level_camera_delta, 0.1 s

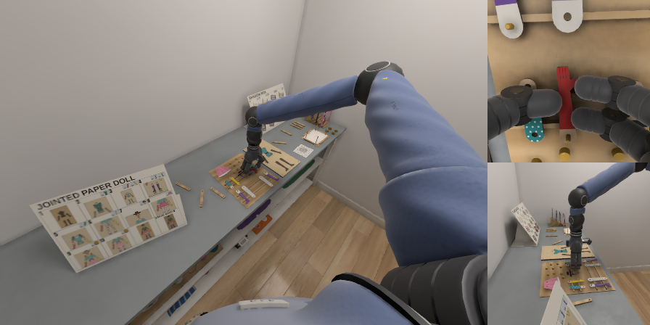R 52 715 672, 0 100 0, -79 1 -61, 9, tips 0 -18 158, 15 14 160, -15 13 160. Base. Camera 730, 0 69 72, 100 0 0

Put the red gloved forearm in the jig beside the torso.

R511486512500503500491t500503499i500497499m500499500
